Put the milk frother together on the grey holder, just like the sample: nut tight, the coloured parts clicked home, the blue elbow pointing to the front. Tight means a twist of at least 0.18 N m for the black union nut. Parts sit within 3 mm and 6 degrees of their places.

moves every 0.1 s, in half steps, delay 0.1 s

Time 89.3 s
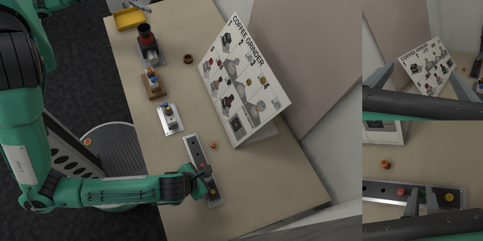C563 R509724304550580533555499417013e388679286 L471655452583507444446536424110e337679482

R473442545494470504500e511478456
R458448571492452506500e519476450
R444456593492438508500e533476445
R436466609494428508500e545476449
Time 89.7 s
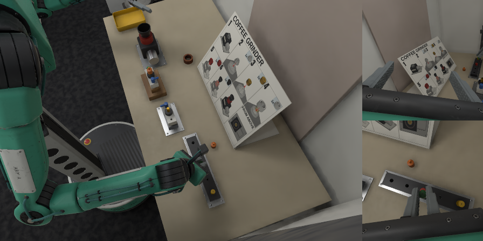C563 R502713316537584540576498435013e390675278 L471655452583507444446536424110e337679482

R430476616498424506500
R428486618502422504500
R428494616506424504500
R434504609510428502500
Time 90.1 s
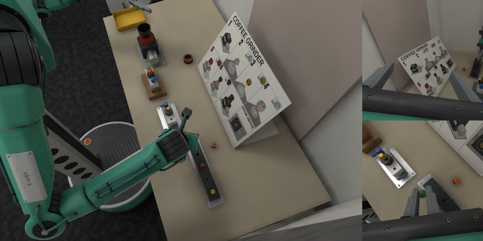C563 R488709340507586551599501485013e400672269 L471655452583507444446536424110e337679482

R440514597514436500500
R454524575514452500500
R469528551510468500500
R483522526506482500500
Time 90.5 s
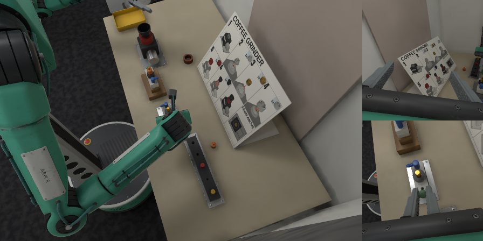C563 R476713359484581556597501526013e411673271 L471655452583507444446536424110e337679482

R492516508
hold
hold
hold
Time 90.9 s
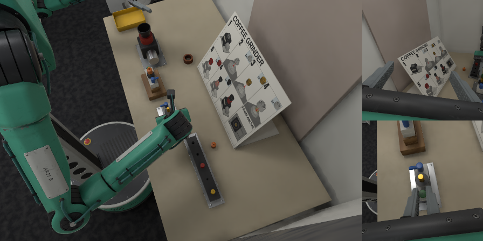C563 R475716361481580557595500531013e412674273 L471655452583507444446536424110e337679482

R498500502
R498504504502500502500
R498506504
R498508502
R498510500
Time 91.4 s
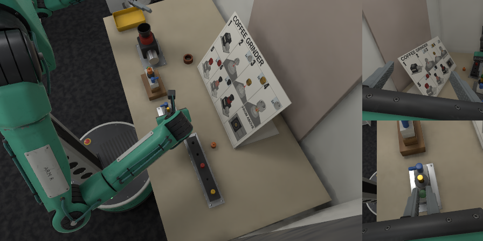C563 R475717361480579558595501531013e412675273 L471655452583507444446536424110e337679482

R498510500
R498510500
R498510500
R498510500
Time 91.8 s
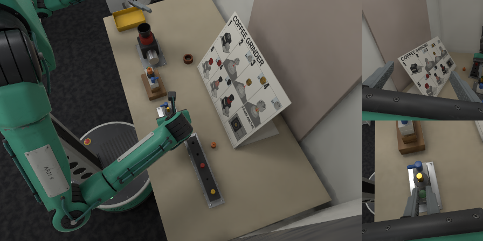C563 R475720361480579558595501531013e412675274 L471655452583507444446536424110e337679482

R498510500
R498510500
R500512500
hold
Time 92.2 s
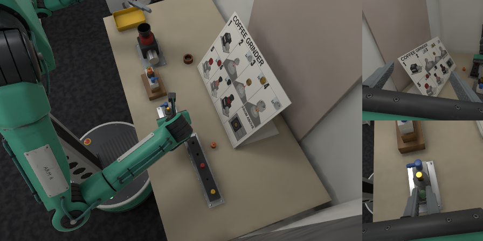C563 R475721361480579558595501531013e412675274 L471655452583507444446536424110e337679482

hold
R498510500
R498504500
R498502500
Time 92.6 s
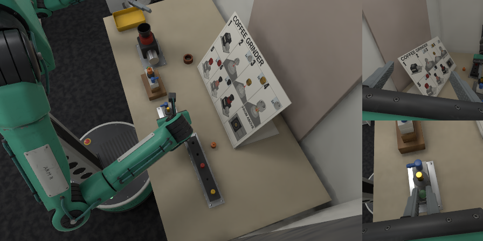C563 R475721361480579558595501531013e412675274 L471655452583507444446536424110e337679482

hold
hold
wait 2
R498498500
hold
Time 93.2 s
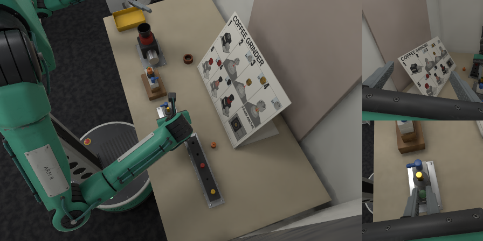C563 R475721361480579558595501531013e412675274 L471655452583507444446536424110e337679482

hold
hold
R498498500500500500531
hold
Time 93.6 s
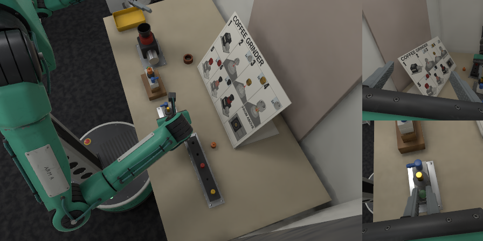C563 R475721361480579558595501531020e412675274 L471655452583507444446536424110e337679482

hold
hold
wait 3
R498492498
R498484500
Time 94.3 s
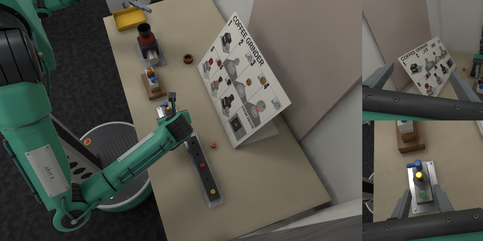C563 R475721361480579558595501531044e412675274 L471655452583507444446536424110e337679482

R498470500
R502458498
R510452492500504500500
R526452481496508498500
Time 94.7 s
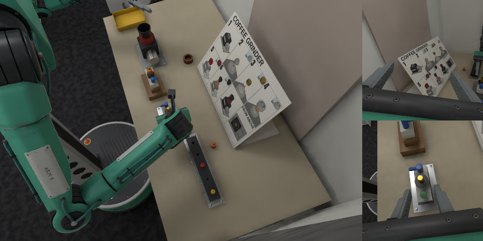C563 R476714361480579558595501531044e414674272 L471655452583507444446536424110e337679482

R545464469492512498500
R567482457490518500500
R585504446486524500500
R595520442484528498500
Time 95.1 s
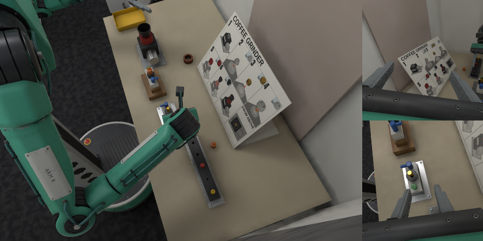C563 R485708355486582555598502522044e418673271 L471655452583507444446536424110e337679482

R597536440486530496500
R589546444486528496500
R573552452488526496500
R557550463490522496500
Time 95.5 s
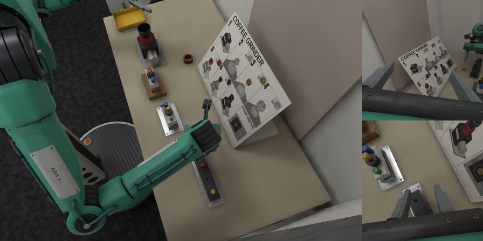C563 R508716341499589546600502498044e427673273 L471655452583507444446536424110e337679482

R538536477492514496500
R520522488496508498500
R506510496
hold
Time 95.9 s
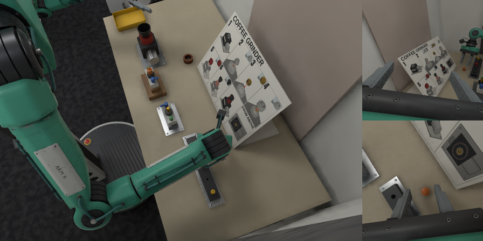C563 R515723337504590543599500489044e428673275 L471655452583507444446536424110e337679482

hold
hold
R498506500
R498516502498502500500
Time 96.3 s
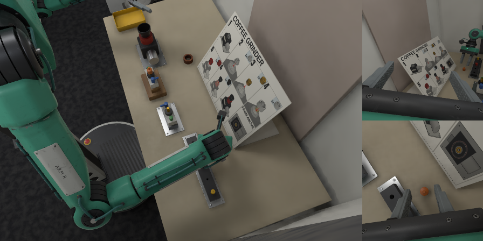C563 R515724337505590543599500489044e428674275 L471655452583507444446536424110e337679482

R498528504
R498538504
R498538504
R500532502
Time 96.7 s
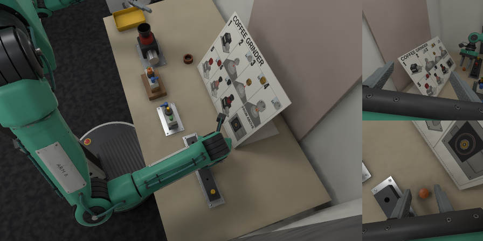C563 R515731338505591542599500488044e428675277 L471655452583507444446536424110e337679482

R500522502
R498512502
R498504500
R498500500
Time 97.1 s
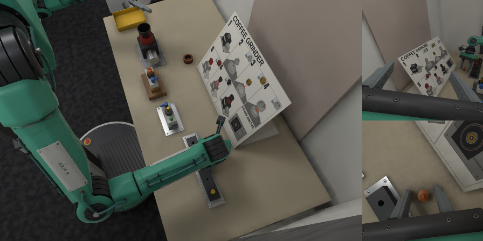C563 R516736338505591542599500488044e428676279 L471655452583507444446536424110e337679482

hold
hold
R498498500498500498460
R498498500500500498460
R498498500500500500460
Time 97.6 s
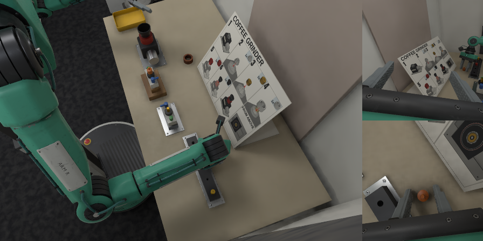C563 R516736338506591542599499488020e427676279 L471655452583507444446536424110e337679482

hold
hold
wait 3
R498490500
R496480500
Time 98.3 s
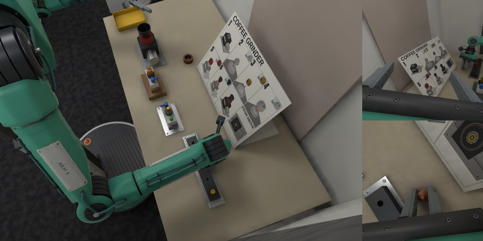C563 R516735338505591541599500488020e428676279 L471655452583507444446536424110e337679482

R494464502
R490446504500502500500
R482424510500504500500
R470410519500506500500
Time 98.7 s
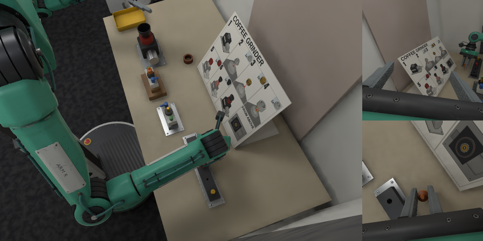C563 R514726339506591541599499487020e427675277 L471655452583507444446536424110e337679482

R457404529502508500500
R443410541502508502500e484498492
R427430552500508502500
R415452560500508500500
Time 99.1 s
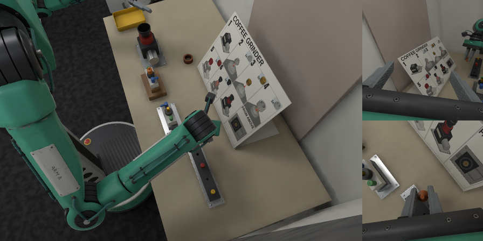C563 R505707346508591541598500481020e424674275 L471655452583507444446536424110e337679482

R407476568502508500500
R403494570502508502500
R409508566502508502500
R419516560502508500500e445516529
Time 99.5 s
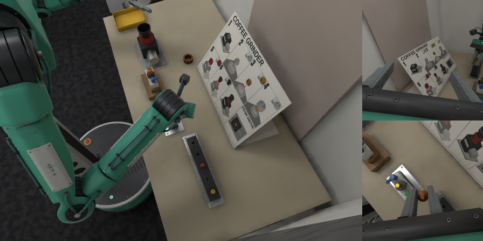C563 R485703360510591541597500475020e413678279 L471655452583507444446536424110e337679482

R439518545500506500500
R459520527500504500500
R478518514
R492514504
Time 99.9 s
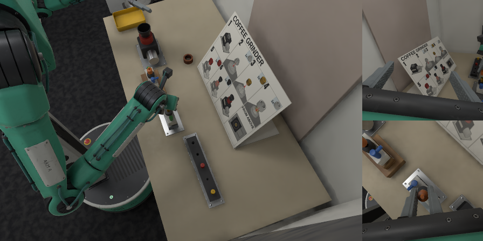C563 R473708369512591540596500471020e403681284 L471655452583507444446536424110e337679482

hold
R498502498
hold
hold
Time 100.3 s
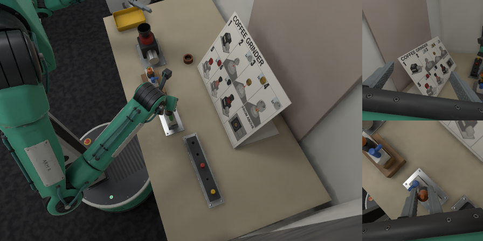C563 R473709369512591541596500471020e401681285 L471655452583507444446536424110e337679482

hold
R500502500
R500506500
R500508500498500500500
R500510500
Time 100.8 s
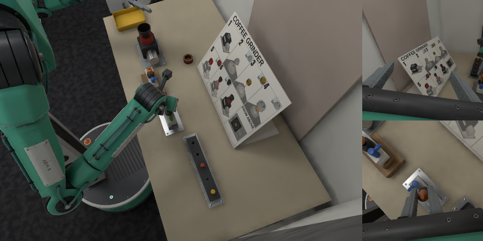C563 R473710369512591540596500471020e401681285 L471655452583507444446536424110e337679482

R500510500
R498510500
R498510498
R498510498
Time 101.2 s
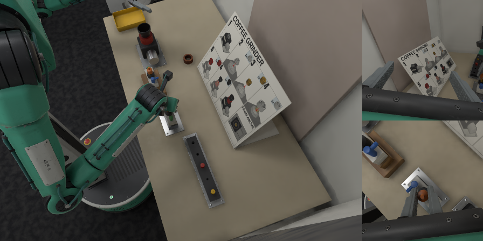C563 R474713369512591540596500471020e401681285 L471655452583507444446536424110e337679482

R498510498
R498512498
R498514498
R498516498
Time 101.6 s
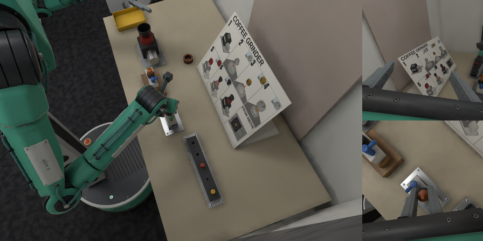C563 R474714369512591540596500471020e400681285 L471655452583507444446536424110e337679482

R498516498498500500500
R498516500
hold
R498510498
R498506498
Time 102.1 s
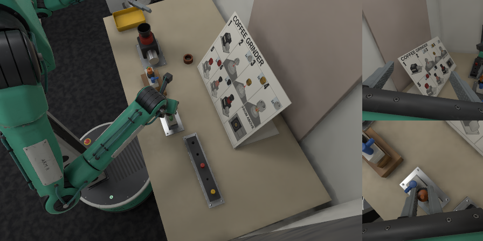C563 R473716369513591540596499471020e400681286 L471655452583507444446536424110e337679482

R498500498
hold
hold
R498500498500500500540
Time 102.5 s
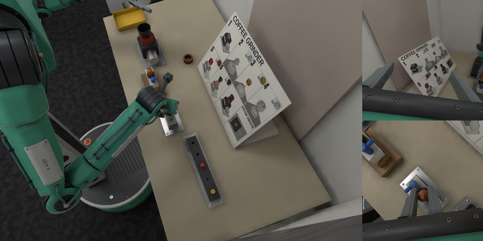C563 R473716369512591539596500471020e400681286 L471655452583507444446536424110e337679482

R498500498500500500540
R498498500500500500537
hold
hold
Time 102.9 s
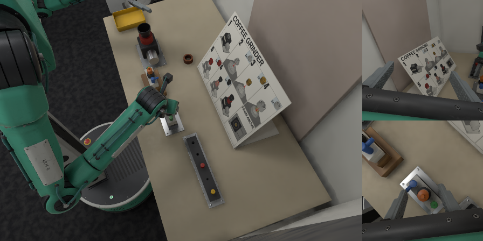C563 R473716369512591539596500471065e400681286 L471655452583507444446536424110e337679482

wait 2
R500492498
R500484498e510498494
R498468498
R498454498
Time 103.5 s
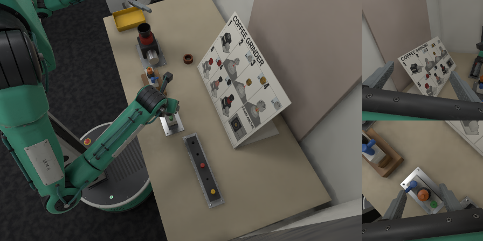C563 R474714369512591539596500471065e400681285 L471655452583507444446536424110e337679482

R498436498
R496422498
R496414498e540504507
R498416498e548506509
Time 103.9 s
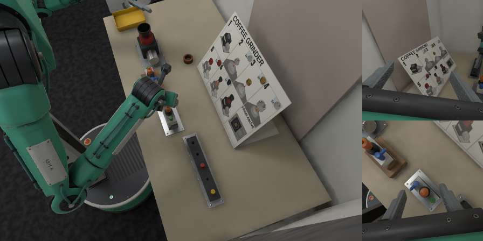C563 R473699369513591539596499471065e407682286 L471655452583507444446536424110e337679482

R500432500e542506513
R498454500e530504511
R498476500
hold
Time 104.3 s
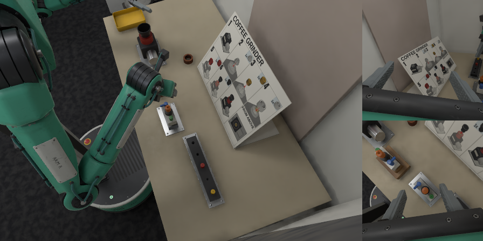C563 R473687369512591539596499471065e412682288 L471655452583507444446536424110e337679482

hold
hold
hold
hold
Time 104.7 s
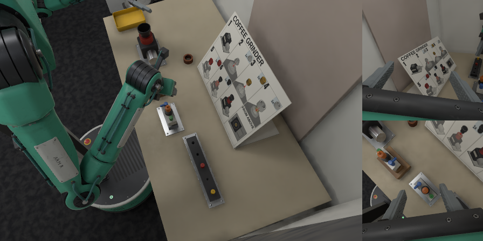C563 R474686369512591539596500471065e413682288 L471655452583507444446536424110e337679482

hold
hold
hold
hold
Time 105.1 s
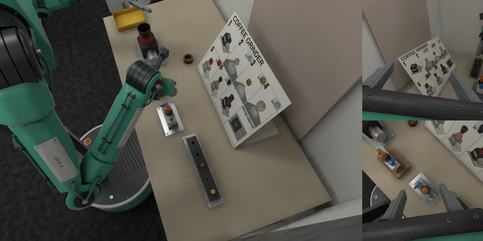C563 R474686369512591539596500471065e413682288 L471655452583507444446536424110e337679482

done
